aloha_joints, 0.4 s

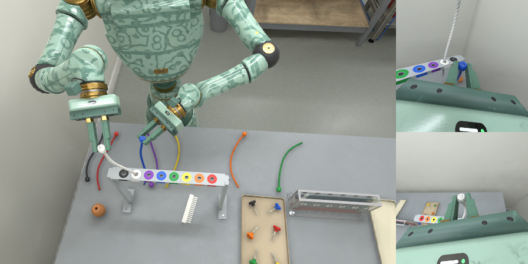R joints 75 25 -47 100 61 -108 -100, 629 -146 532, 86 3 -50, 4 -100 0, 18. L joints 78 29 -95 103 -6 -23 -84, 531 -67 379, 56 -81 -17, -82 -57 1, 18. Torso joints 443. Base. Camera 960 49 1109, -51 7 -86, 14 99 0
[1.363, 0.510, -1.661, 1.795, -0.099, -0.405, -1.472, 0.17, 1.302, 0.432, -0.818, 1.751, 1.065, -1.880, -1.747, 0.17, 0.443, 0.000, 0.000, 0.000]

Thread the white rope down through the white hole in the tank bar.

[1.651, 0.757, -1.859, 1.968, 0.169, -0.419, -1.482, 0.00, 1.125, 0.434, -0.919, 1.828, 0.748, -1.711, -1.685, 0.00, 0.443, 0.000, 0.000, 0.000]
